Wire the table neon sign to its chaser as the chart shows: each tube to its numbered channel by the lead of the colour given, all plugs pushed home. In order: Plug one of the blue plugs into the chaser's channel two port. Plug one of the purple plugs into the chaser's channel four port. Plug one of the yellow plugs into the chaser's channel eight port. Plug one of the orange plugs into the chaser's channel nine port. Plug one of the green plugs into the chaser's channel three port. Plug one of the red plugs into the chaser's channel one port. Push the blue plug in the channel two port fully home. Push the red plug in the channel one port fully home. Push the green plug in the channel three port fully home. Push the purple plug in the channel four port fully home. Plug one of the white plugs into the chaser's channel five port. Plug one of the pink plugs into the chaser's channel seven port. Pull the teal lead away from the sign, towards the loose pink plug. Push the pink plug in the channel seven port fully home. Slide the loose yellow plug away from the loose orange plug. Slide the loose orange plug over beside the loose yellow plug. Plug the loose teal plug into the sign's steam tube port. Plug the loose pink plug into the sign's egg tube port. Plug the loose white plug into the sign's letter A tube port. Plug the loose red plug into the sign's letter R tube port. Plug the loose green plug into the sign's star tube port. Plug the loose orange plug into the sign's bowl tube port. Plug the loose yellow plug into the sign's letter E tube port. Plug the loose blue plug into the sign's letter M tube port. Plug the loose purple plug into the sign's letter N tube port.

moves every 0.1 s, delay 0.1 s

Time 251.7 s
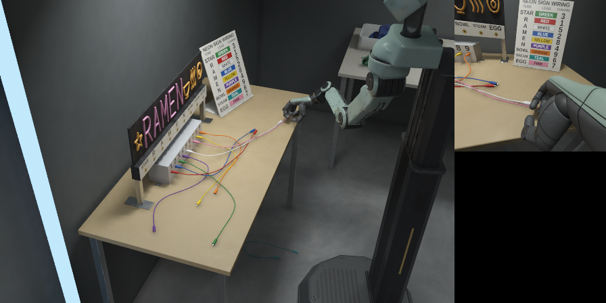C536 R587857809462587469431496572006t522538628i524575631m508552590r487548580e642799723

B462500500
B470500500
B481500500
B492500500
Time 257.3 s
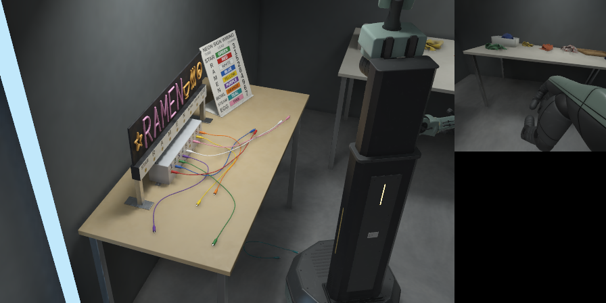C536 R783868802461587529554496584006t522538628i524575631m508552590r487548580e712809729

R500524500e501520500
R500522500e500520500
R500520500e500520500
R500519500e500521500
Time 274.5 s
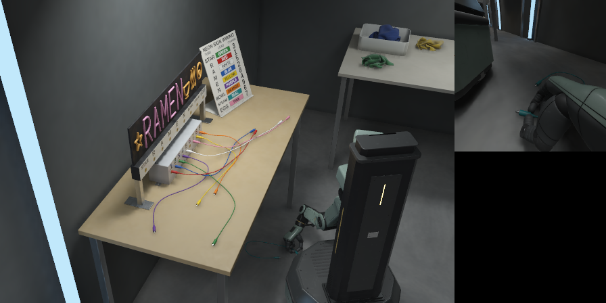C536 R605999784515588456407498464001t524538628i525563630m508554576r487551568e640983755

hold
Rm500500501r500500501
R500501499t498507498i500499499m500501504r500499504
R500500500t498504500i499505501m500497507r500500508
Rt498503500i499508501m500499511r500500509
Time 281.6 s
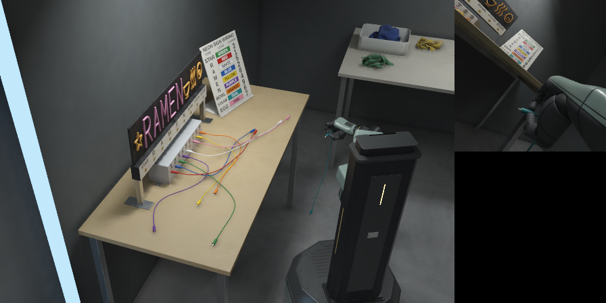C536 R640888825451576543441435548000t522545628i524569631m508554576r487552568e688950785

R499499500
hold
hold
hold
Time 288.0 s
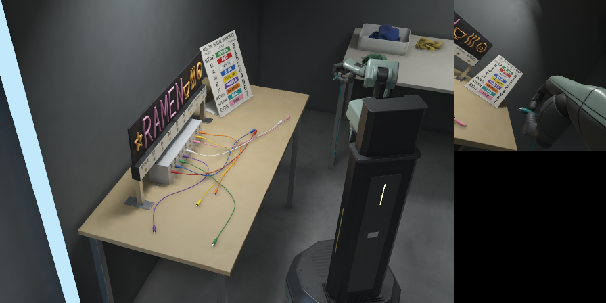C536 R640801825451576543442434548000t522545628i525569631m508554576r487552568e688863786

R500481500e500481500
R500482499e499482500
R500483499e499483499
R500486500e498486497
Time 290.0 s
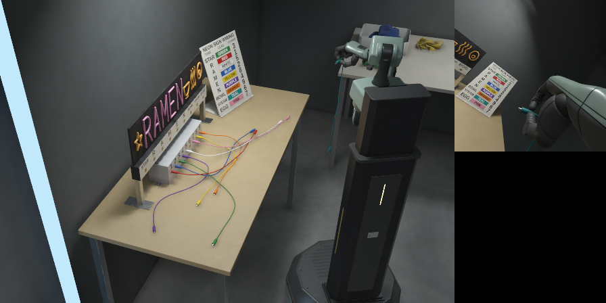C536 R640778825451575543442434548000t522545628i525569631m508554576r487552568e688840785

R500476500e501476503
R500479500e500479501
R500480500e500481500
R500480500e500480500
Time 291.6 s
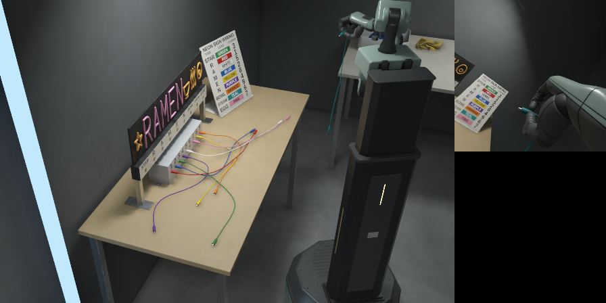C536 R640742825451576543442434548000t522545628i525569631m508554576r487552568e688804786

R500481500e500481500
R500481500e500481500
R500481500e500481500
R500481500e500481500
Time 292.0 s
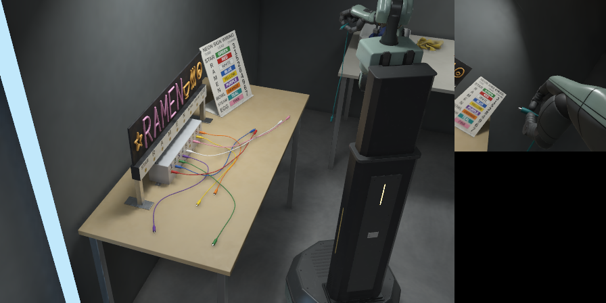C536 R640734825451576543442434548000t522545628i525569631m508554576r487552568e688796786

R500480499e500480500
R500479499e500479500
R500479500e500479500
R500480500e500480500
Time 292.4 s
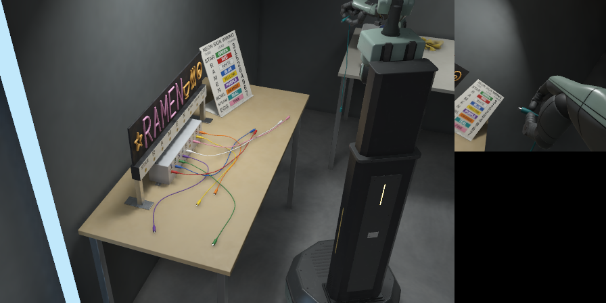C536 R640725825451576543442434548000t522545628i525569631m508554576r487552568e688787786

R500481500e500481500
R500481500e500481500
R500482500e499482499
R500480500e499480500
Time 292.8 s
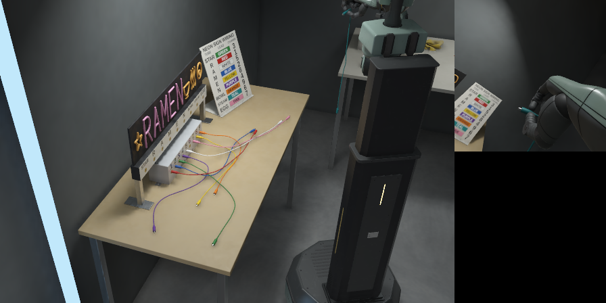C536 R640716825451576543442434548000t522545628i525569631m508554576r487552568e688778786

R500479500e500479500
R500479500e500479500
R500480500e499480500
R499482499e499482499
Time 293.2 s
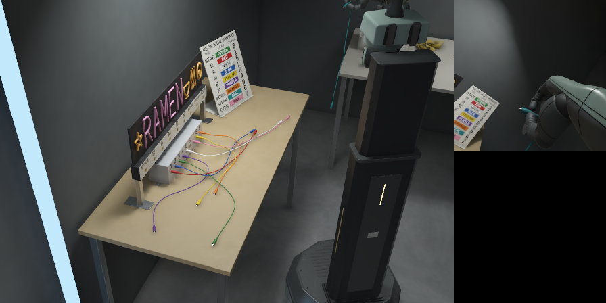C536 R641707825451576543442434548000t522545628i525569631m508554576r487552568e688769786

R499485499e498485497
R500488500t501505498e499488497
R500491500e500491499
R500495500
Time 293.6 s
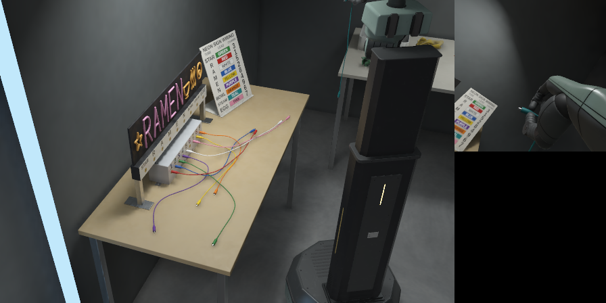C536 R640700825451575543442434548000t522545628i525569631m508554576r487552568e688763785

hold
hold
hold
hold
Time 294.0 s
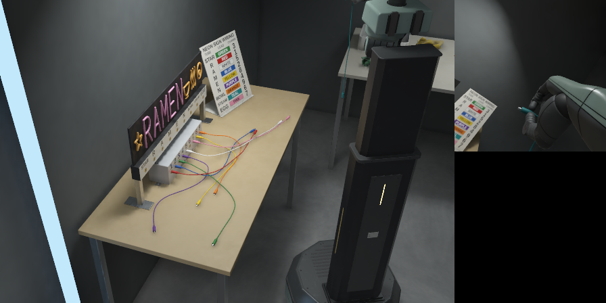C536 R640699825451575543442434548000t522545628i525569631m508554576r487552568e688762785

hold
hold
hold
hold
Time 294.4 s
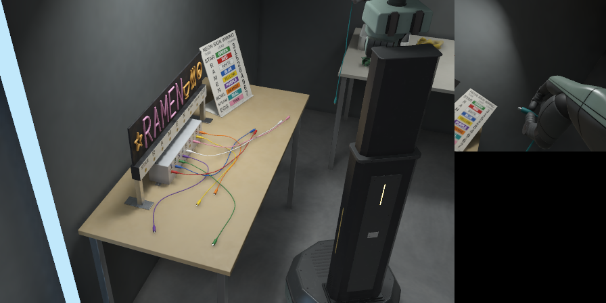C536 R640699825451575543442434548000t522545628i525569631m508554576r487552568e688762785

hold
hold
hold
hold
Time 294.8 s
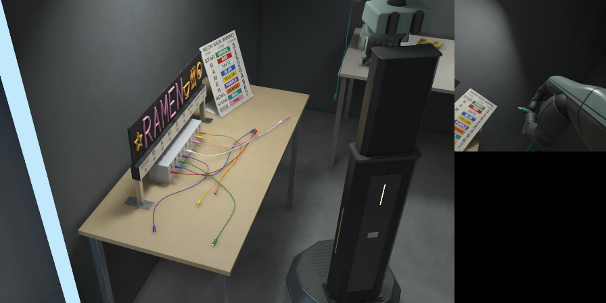C536 R640699825451575543442434548000t522545628i525569631m508554576r487552568e688762785

hold
hold
hold
hold
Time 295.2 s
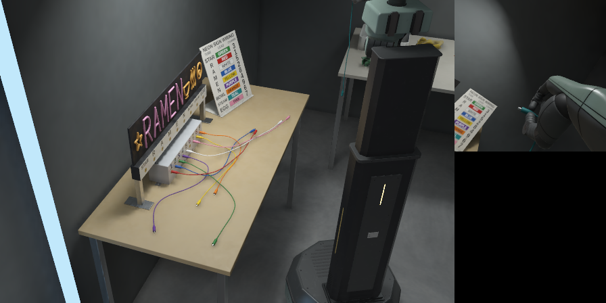C536 R640699825451575543442434548000t522545628i525569631m508554576r487552568e688762785

B500500501
B498500506
B497500512
B495500517
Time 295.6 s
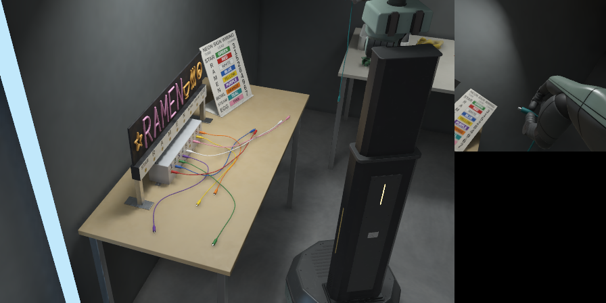C536 R640699825450575543441434547000t522545628i525569631m508554576r487552568e687762785

B494500522
B492500528
B491500534
R499500500 B490500538
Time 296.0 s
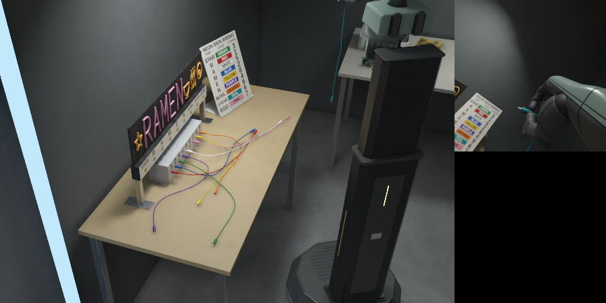C536 R631699821448575539438434543000t522545628i525569631m508554576r487552568e681762784

B489500543
B487499547
B486499551
B485499554
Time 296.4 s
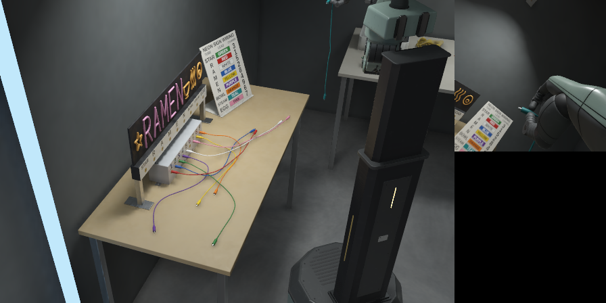C536 R614699812443575532433434535000t522545628i525569631m508554576r487552568e669762782

R500499499 B484499557
B483499561
B483499563
R500500499 B482499565
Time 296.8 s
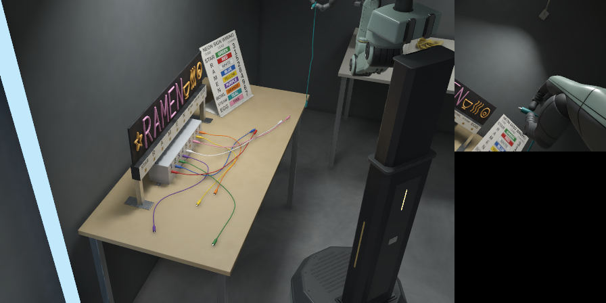C536 R595699796438575522428434523000t522545628i525569631m508554576r487552568e654761776

B482499566
B482499568
B481499569
B481499569
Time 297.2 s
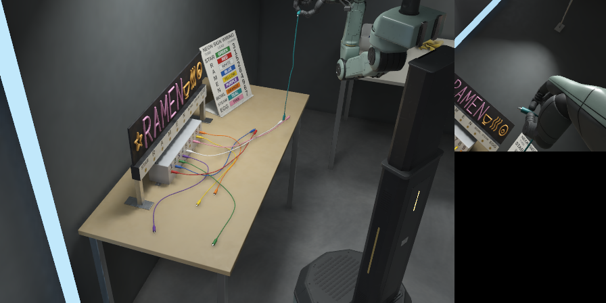C536 R576699773435576509425434507000t522545628i525569631m508554576r487552568e637762766

B481499569
B481499568
B482499567
B482499565
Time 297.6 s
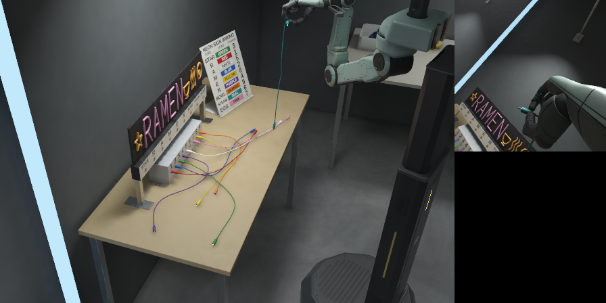C536 R561699747435576495425434491000t522545628i525569631m508554576r487552568e623762752

B483499563
B484499560
B484499557
B485499554
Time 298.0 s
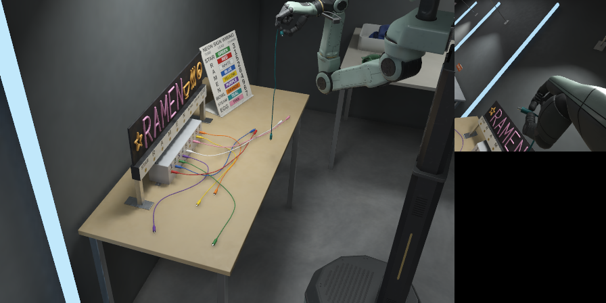C536 R553699720437576482428434477000t522545628i525569631m508554576r487552568e613762738

B486499551
B487499546
B488499541
B490499537
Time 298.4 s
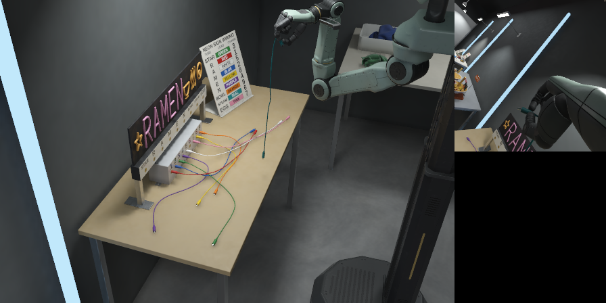C536 R551699697441576472433434466000t522545628i525569631m508554576r487552568e607762724

B491499532
R500500501 B492499527
B494499522
B496499517
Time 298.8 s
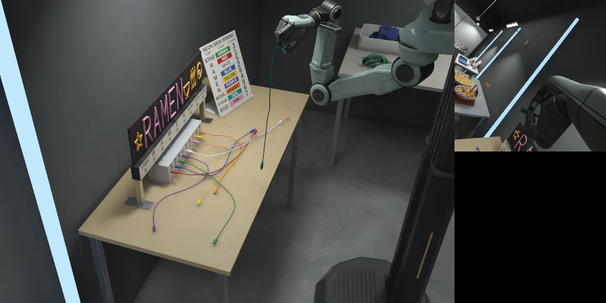C536 R552699682444576466437434459000t522545628i525569631m508554576r487552568e604762715

R500500501 B497499511
R499500501 B499499505
B503499501
B510499500
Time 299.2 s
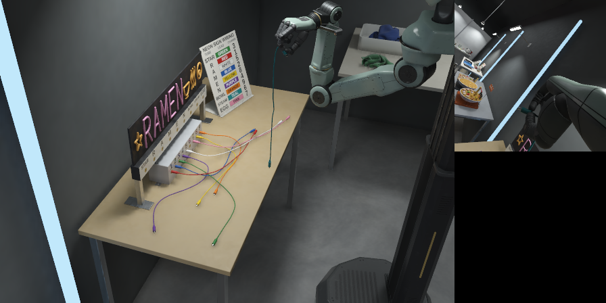C536 R552699678445575464438434457000t522545628i525569631m508554576r487552568e604762712

B520500501
B531500503
Rt501506497i501494497 B540500503
Rt501508496 B547500503
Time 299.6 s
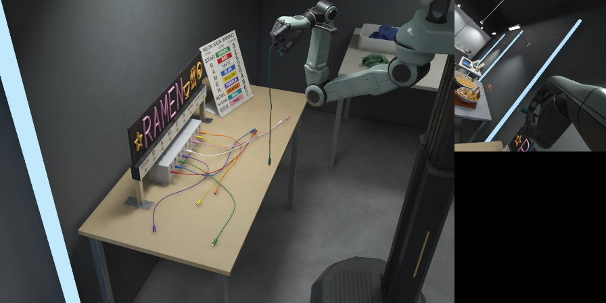C536 R545699680444575465438434457000t522545628i525569631m508554576r487552568e596762714

Rt501506497 B552500503
Rt500505498i500496498 B556500502
B557500501
Ri501496498 B557500501
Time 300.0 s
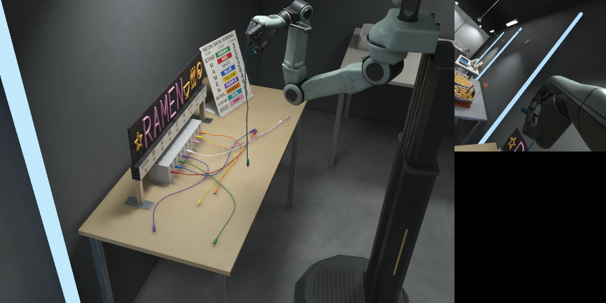C536 R522699683445575465438434457000t522545628i524569631m508554576r487552568e573762717

B556500501
B552500501
B546500501
B538500501
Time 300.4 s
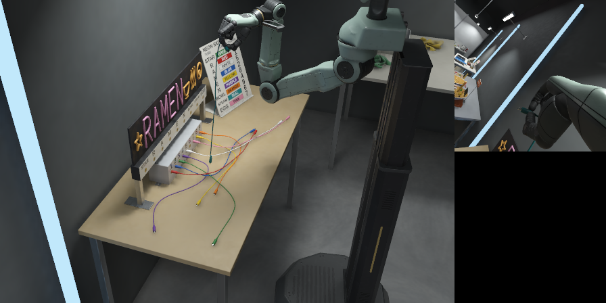C536 R497700686445576465438435457000t522545628i525569631m508554576r487552568e549762720

B529500501
Rt501505497 B520500501
B510500501
hold
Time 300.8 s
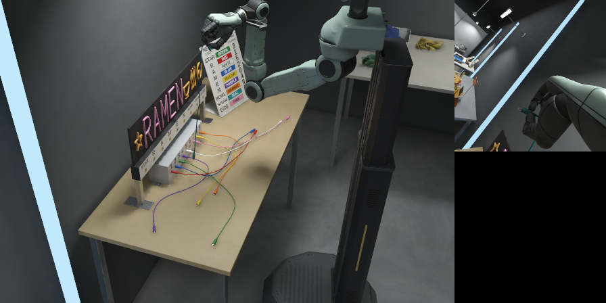C536 R483700688445576464438435457000t522545628i525569631m508554576r487552568e536761722

hold
hold
hold
hold
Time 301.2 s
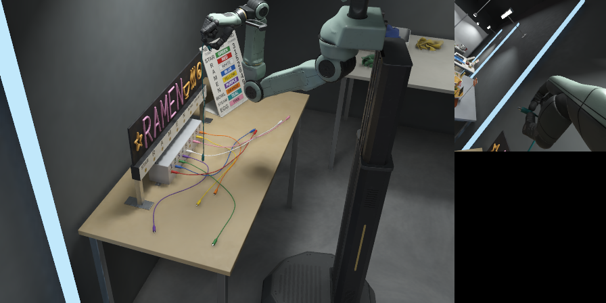C536 R484699687445575464438434457000t523545628i525569631m508554576r487552568e535761722

hold
hold
hold
hold
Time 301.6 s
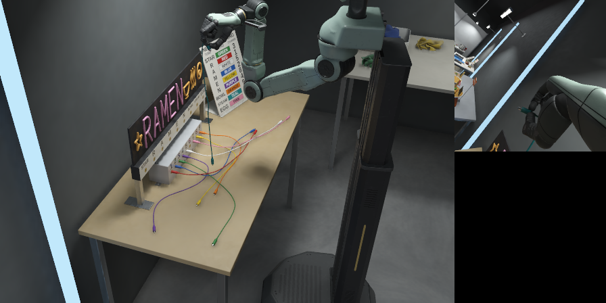C536 R483699688445575464438434457000t523545628i525569631m508554576r487552568e535762722

hold
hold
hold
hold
